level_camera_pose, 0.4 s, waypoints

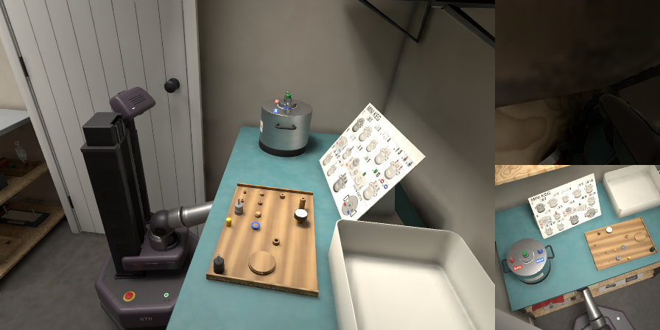R 275 962 1311, 2 99 -15, 85 6 52, 21, tips 16 22 106, 17 72 108, 6 43 74, -10 40 66, -21 39 60. Base. Camera 1394, 2 51 86, 100 -4 0
R569740578502599485585506552021t500500500i500500500m500500500r500500500l500500500 B500500500

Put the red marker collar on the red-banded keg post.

R569741578502599485585506552021t500501500i500500499
